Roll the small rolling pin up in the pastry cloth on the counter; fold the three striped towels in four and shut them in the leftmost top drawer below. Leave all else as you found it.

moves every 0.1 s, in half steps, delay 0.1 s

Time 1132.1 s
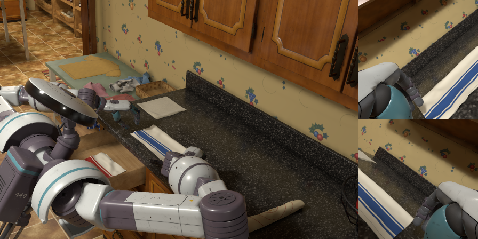C529 R530748597523590537547457577028t521534653i530582655m506582655e536680449 L458747691543588519415546475030t521467653i530417655m506417655e298717681

R527472467496498502500t500499500e472506447 L503480502500514507500t500501500i500499500m500499500
R528470469496498502500t500498500i500502500m500502500e473508453 L503480502501514506500t500503500i500497500m500497500
R529466471496498502500t500499500i500501500m500501500 L505480504499512504500t500501500i500499500m500499500
R527464473496498502500t500498500i500502500m500502500 L506480505498512506500t500504500i500496500m500497500
R528464476496498502500t500499500i500501500m500501500 L508478506500514507500t500501500i500499500m500499500
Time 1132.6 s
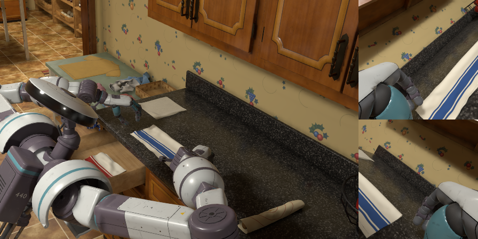C529 R537741589520592534546460579032t521532653i530584655m506584655e529681437 L458742692541590514411542485035t521470653i530415655m506414655e299716682

R531462478496498502500t500498500i500502500m500502500 L511478506501514506500t500504500i500496500m500496500
R530462480496498502500t500499500i500501500m500501500 L512478507499512504500t500501500i500499500m500499500
R530460483496500502500t500498500i500502500m500502500 L514478508499510504500t500504500i500496500m500496500
R528462486496500502500i500501500m500501500 L514478508499510504500t500501500i500499500m500499500
R528462489t501498500i500502500m500502500 L516478509499510504500t500504500i500497500m500497500
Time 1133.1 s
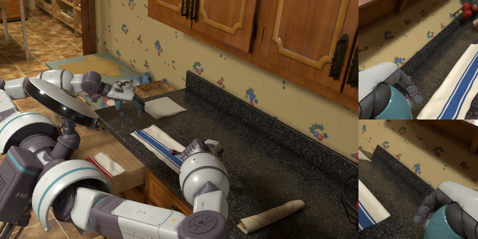C529 R544731584518593532546463581036t521530653i530586655m506586655e524680430 L461737693537592509408538495042t521473653i530411655m506411655e304714685

R526464492499498502500i500501500m500501500 L516480509499510504500t501501500i500499500m500499500
R526466495497498500500t500498500i500501500m500501500 L516482509500508503500t501503500i500497500m500497500
R524470495t500499500 L514486508500506503500
R514482498499500502500 L509492504t500502500
R506494499 L503496502499502502500
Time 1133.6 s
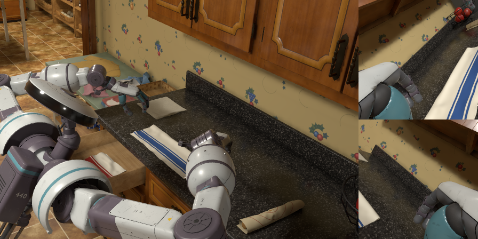C529 R550723582517594530545465582039t521528653i530588655m506588655e522677428 L465732695535593506406535502048t522476653i530408655m506408655e310710689

R503500500500500500500
R500500500
L502500497t500501500i500499500m500499500
L513502490502506501500
L525502479504514505500t500501500
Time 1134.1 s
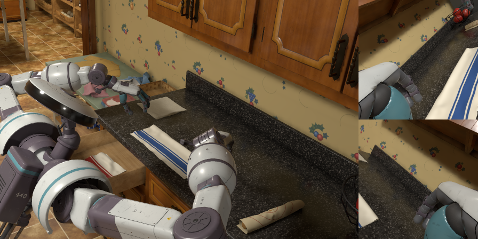C529 R552722581516594530545466582040t521528653i530588655m506588655e522676428 L465731695534594505406534503050t521477653i530407655m506407655e311710690

L534502471504520508500t500501500i500499500m500499500
L538504469504522508500t500501500e553484526
L541506465506524509500t500502500i500498500m500499500
L543510462504526511500i500499500
L545510459504528511500t500502500i500498500m500498500
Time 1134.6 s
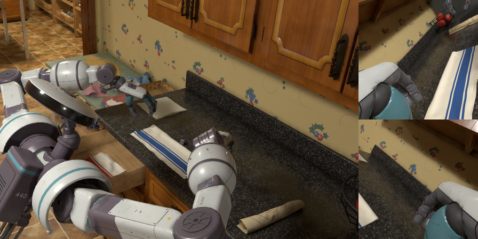C529 R552722581517594530545466582040t521528653i530588655m506588655e522676428 L473733688529596504406528520053t521478653i530405655m506405655e322705695

L547514457504530511500i500499500m500499500
L548516456506530512500t500503500i500498500m500497500
L548518456506530512500t500501500i500499500m500499500
L549520454506532512500t500503500i500497500m500497500e590484519
L549520454506532512500e587488517
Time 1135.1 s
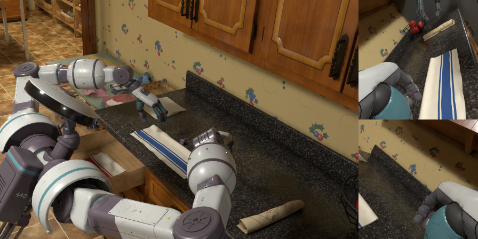C529 R551722581517594530545466582040t521528653i530588655m506588655e522676428 L485736677520598502412517545059t521481653i530403655m506402655e341699701

L551522451506530509500e589492514
Re501506498 L551526448507530508500
L548532449508530506500
L543536452506528505500
L533536465506524505500
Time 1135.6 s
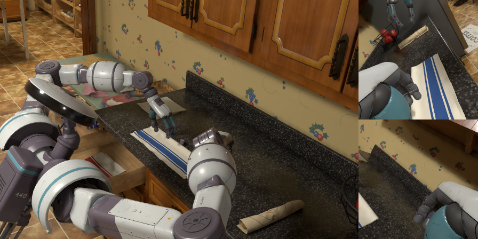C529 R551722581517594530545466582040t521528653i530588655m506588655e522677428 L497743664513599504428507569062t521483653i530401655m506401655e364697704

L522536477506522505500
L511536488503516502500
L504538495502508501500
L498526499
hold
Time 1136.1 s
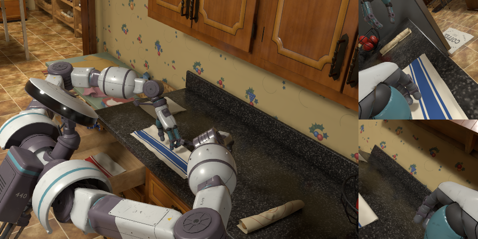C529 R552722581517594530545466582040t521528653i530588655m506588655e522677428 L503752659510599506440501580063t521483653i530401655m506400655e375698704

hold
hold
hold
L502506501
L502514501
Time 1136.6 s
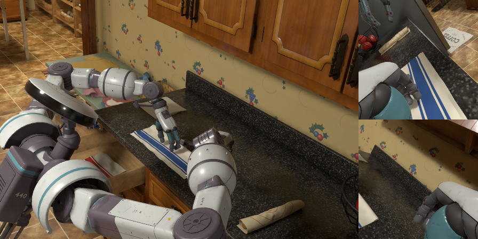C529 R552722581517594530545466582040t521528653i530588655m506588655e522677428 L502754659510599506440501580063t521483653i530401655m506400655e375698704

L500518500
L500518500
L500514500
L502510501
hold
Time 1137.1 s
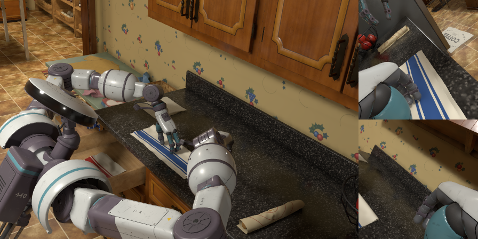C529 R551722581517594530545466582040t521528653i530588655m506588655e522677428 L503757659511599506440502580062t521483653i530401655m506400655e375699705

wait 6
Lt500497500i500502500m500502500
Lt500494500i500505500m500506500
hold
L499508502i500505500m500506500
L499508502t500496500i500505500m500506500
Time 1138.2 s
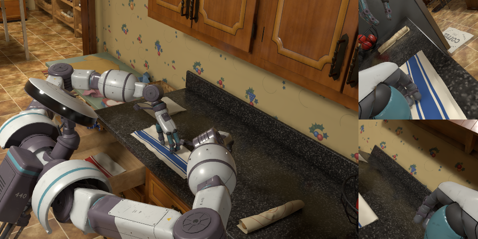C529 R551722581517594530545466582040t521528653i530588655m506588655e522677428 L503757659511599506440502580056t521480653i530403655m506405655e376700705

Lt500496500i500505500m500506500
Li500505500m500506500
Lt501496500i500505500m500506500
Lt501496500i500505500m500506500
Lt501495500i500505500m500506500
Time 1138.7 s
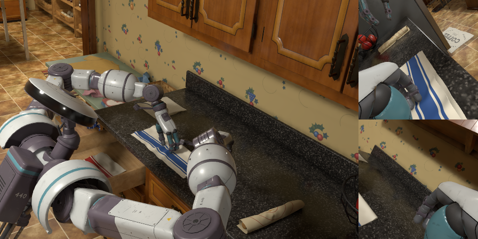C529 R551722581517594530545466582040t521528653i530588655m506588655e522677428 L503757659511599506440502580045t521476653i530407655m506414655e375700705

Lt500495500i500506500m500506500
Lt500495500i500506500m500506500
Lt500495500i500506500m500507499
Lt500495500i500506500m500507499
Lt500494500i500506500m500506500
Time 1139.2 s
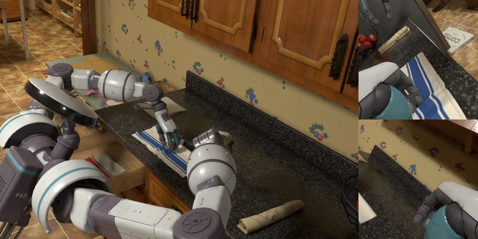C529 R551722581517594530545466582040t521528653i530588655m506588655e522677428 L503757659511599506440502580033t521471654i529414655m506423655e375700705

Lt501494500i500506500m500506500
L499508502t501494500i501506500m500506500
Lt501494500i501506500m500506500
Lt500494500i500506500m500506500
Lt500494500i500506500m500506500
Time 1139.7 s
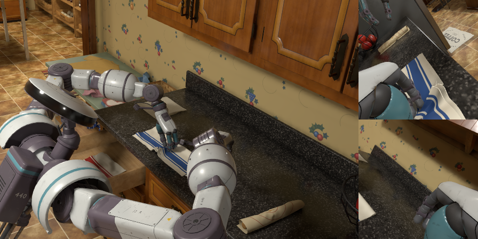C529 R551722581517594530545466582040t521528653i530588655m506588655e522677428 L503756659511599506440502580016t521463654i530423655m505432655e375700705

Lt500494500i500506500m500507499
Lt500493500i500506500
Lt500493499i500506499
Lt500492499i500507499
Lt500496499i500504500
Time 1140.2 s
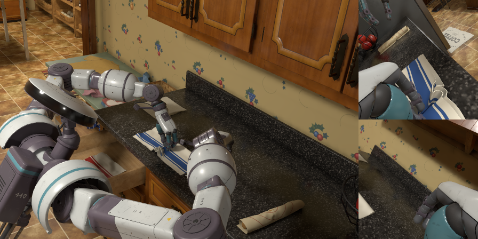C529 R551722581517594530545466582040t521528653i530588655m506588655e522677428 L503756659511599506440502580003t521458654i530430655m505438655e375699705

Lt501485495i500509496m501505497
Lt503472490i499517493m501509495
L500508500t504464484i499522489m502512493
Lt504465485i499522490
hold
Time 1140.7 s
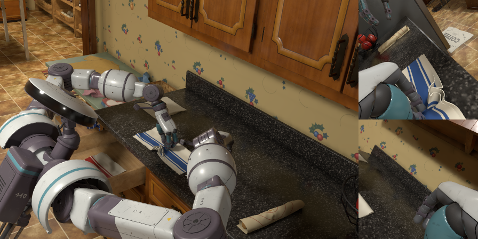C529 R551722581517594530545466582040t521528653i530588655m506588655e522677428 L503756659511599506440501580000t521454654i529433655m505439655e375699705

L499510502
hold
L497508500
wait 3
L499502502
L499494502
L500488500
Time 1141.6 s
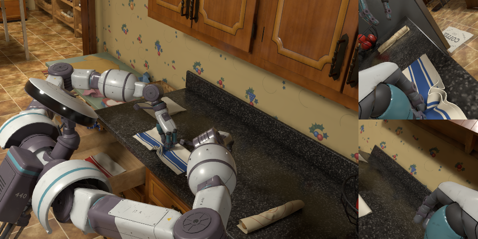C529 R551722581517594530545466582040t521528653i530588655m506588655e522677428 L503756659510599506440501580000t523453653i532433655m509439655e375699705

L500480500
L500476500m498508496
L500472500m499504498
L500474500
L500474500
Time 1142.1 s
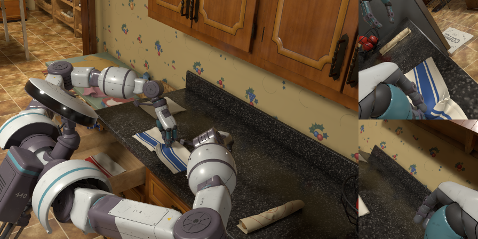C529 R551722581517594530545466582040t521528653i530588655m506588655e522677428 L503751659510599506440501580000t521449652i532433655m506447650e375697704

L500476500
L502476501
L502478501
L500482500
hold
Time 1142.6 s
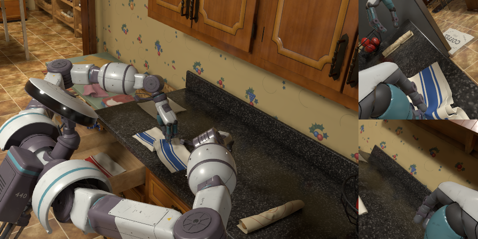C529 R551722581517594530545466582040t521528653i530588655m506588655e522677428 L503745659510599506440501580000t522449652i533433655m507447651e375694704

hold
hold
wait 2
L500490500
L500480500
L500474500
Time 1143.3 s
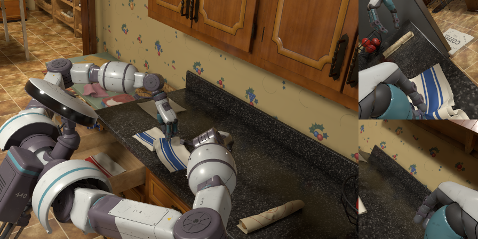C529 R552722581517594530545466582040t521528653i530588655m506588655e522677428 L503743659510599506440501580000t522449652i533433655m507447651e375693704

L500474500e503498500
L500472500
L500470500
L500468500
L501466498
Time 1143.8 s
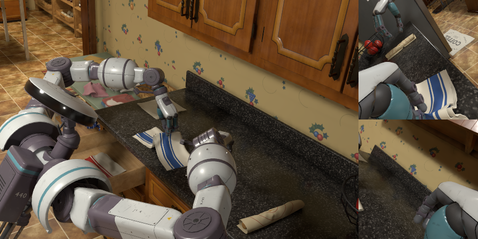C529 R551722581517594530545466582040t521528653i530588655m506588655e522676428 L502736659510599506440501580000t522449652i533433655m507447651e376692703

L500464500
L502462501
L502462501
L500462500
L500460500
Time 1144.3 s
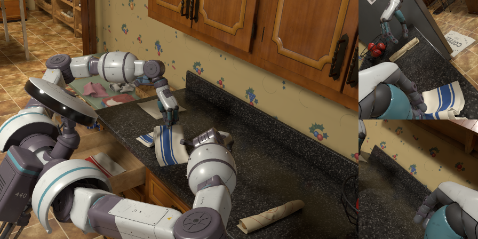C529 R551722581517594530545466582040t521528653i530588655m506588655e522676428 L503727659510599506440501580000t522449652i533433655m507447651e376688703

L500458500
L500460500e505488496
L500460500e504494498
L500460500e505488496
L500460500e504482495
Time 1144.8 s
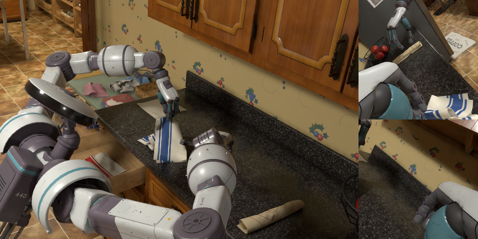C529 R551722581516594530545466582040t521528653i530588655m506588655e522677428 L502716659510599506440501580000t522449652i533433655m507447651e377684702

L500462500e506482495
L500462500e505488496
L500462500
L500464500
L503468500
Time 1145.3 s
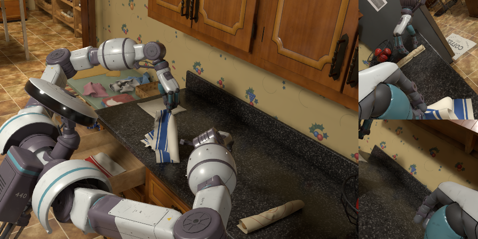C529 R552722581517594530545466582040t521528653i530588655m506588655e522677428 L502706659510599506440501580000t522449652i533433655m507447651e378680701

L501470498
L500472500
L499472502
L500474500
L500478500
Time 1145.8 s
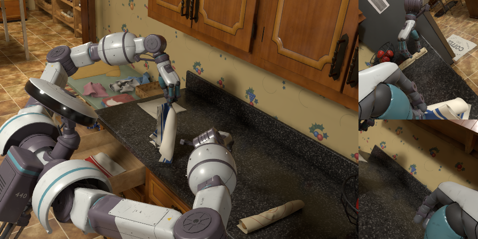C529 R552722581517594530545466582040t521528653i530588655m506588655e522677428 L503698659510599506440501580000t522449652i533433655m507447651e380677699

L500488500
hold
hold
hold
hold
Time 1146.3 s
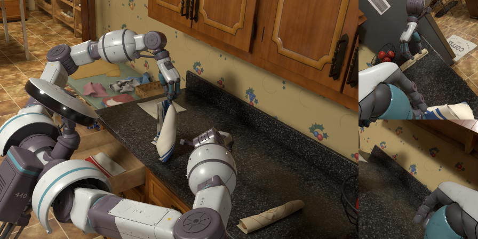C529 R552722581517594530545466582040t521528653i530588655m506588655e522677428 L503696659510599506440501580000t522449652i533433655m507447651e380675699

hold
hold
hold
hold
hold
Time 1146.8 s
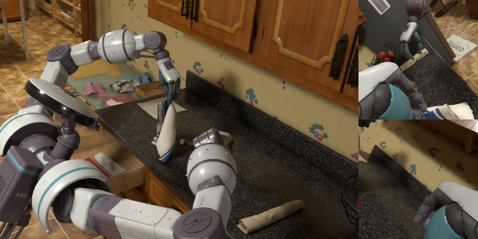C529 R552722581517594530545466582040t521528653i530588655m506588655e522677428 L503696659510599506440501580000t522449652i533433655m507447651e380675699

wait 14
R499496504502500507500 L500490500
R498492509505500514500t500501500i500499500m500499500 L500482500498498499500
R497490510506500519500 L501476498
R496488512507500520500 L501476498498498499500
R495488514511500523500t500501500 L501474498498498499500
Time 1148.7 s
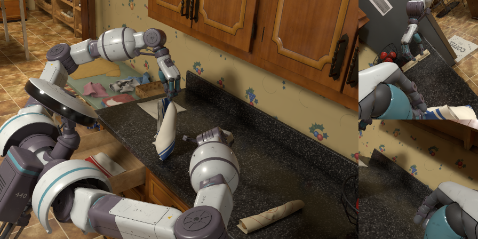C529 R551720583507594533549468581038t521529653i530587655m506587655e522676429 L503692659511599506439502579000t522449652i533433655m507447651e380674698

R495488514509500524500i500499500m500499500 L501474498496496499500
R496488515511498526500t500501500 L502470497
R495488516511498526500t500502500i500498500m500498500 L502468497497498498500
R495488516511500528500t500503499i500497499m500498499 L501466496497498498500e504496498
R493486517511500528500t500502500i500498500m500498500 L501466496497496498500
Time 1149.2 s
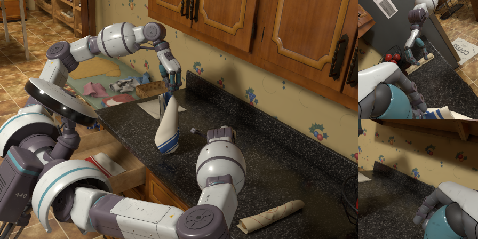C529 R549717588487590541555472579035t522530653i530585655m506586655e523676430 L503685658512599503437505578000t522449652i533433655m507447651e381671697

R491486518513500530500m500499500 L502464494
R492488517512500531500m500499500 L503462492498496499500
R492490517512500531500t500501500i500498500 L503460492497496498500
R491490518513500532500i500499500m500499500 L503460492497496498500
R489490519516500532500 L503460492497496498500
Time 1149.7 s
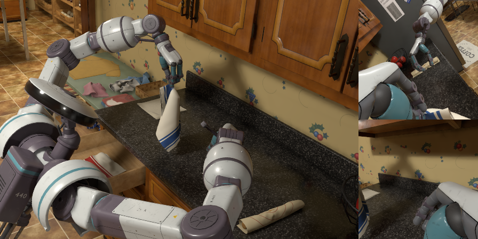C529 R546713592464579550562480576031t522532653i530583655m506584654e526678433 L504675656513599501435508575000t522449652i533433655m507447651e382668696

R490492517517502530500 L504460491495496496500
R490492517517506530500 L504458491495496496500
R487492518517506530500t500501500i500499500m500499500 L504458488495498496500
R487492518519506529500 L502458487495498494500
R488494516517506528500 L505460486495496494500e505492496
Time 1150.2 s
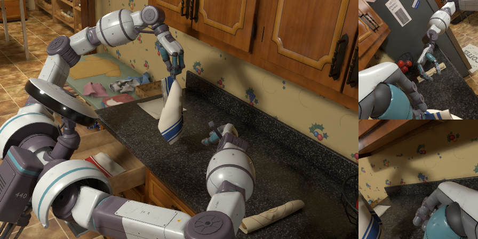C529 R542710598447558561569487572030t522533653i530582655m506583655e528683434 L505664653516599498433513573000t522449652i533433655m507447651e383664694

R487496518517506527500 L506460485495496496500e506492495
R487494518517506528500t499501500m500499500 L506462482495496496500
R488498516515506526500 L506462482495496496500
R486496515515506524500 L505462484496496495500
R486498515515506524500 L505464484496498495500
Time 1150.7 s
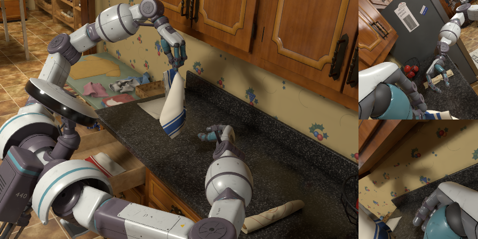C529 R539707602440538570574494567028t521534653i530582655m506582655e530689434 L506655649520598495431518570000t522449652i533433655m507447651e385661692

R488496516515504524500i500499500 L505468484496498495500
R488498516513504522500 L506470485495498496500
R489500514511504518500 L506470485497496498500
R489498512512504517500 L504472485497498498500
R490498510511504516500 L502474487498498496500
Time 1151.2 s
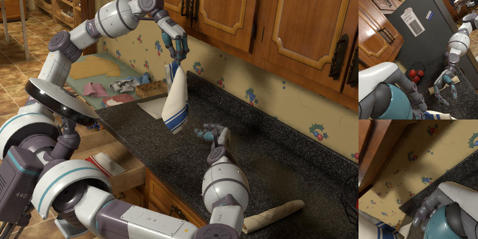C529 R535706607438516577578501563027t521534653i530581655m506582654e533695436 L508646645523597492430522568000t522449652i533433655m507447651e386657690

L503486492
R498498503502500504500
hold
hold
hold
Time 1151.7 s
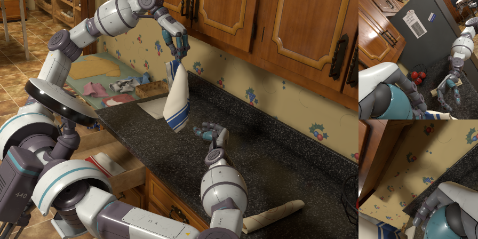C529 R534705608438509578578504562027t521534653i530581655m506582654e534699436 L508643643525597491430524567000t522449652i533433655m507447651e386656689

E500494
E500475
E500453
E500441
E500450
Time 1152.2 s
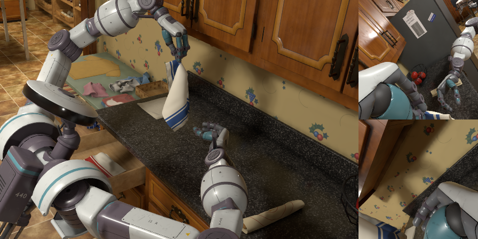C529 R534705608438509578578504562027t521534653i530581655m506582654e534699436 L508643643525597491430524567000t522449652i533433655m507447651e386656689

hold
hold
hold
hold
hold
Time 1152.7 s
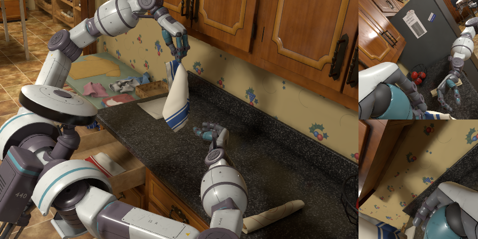C529 R534705608438509578578504562027t521534653i530581655m506582654e534699436 L508643643525597491430524567000t522449652i533433655m507447651e386656689

hold
hold
hold
hold
hold
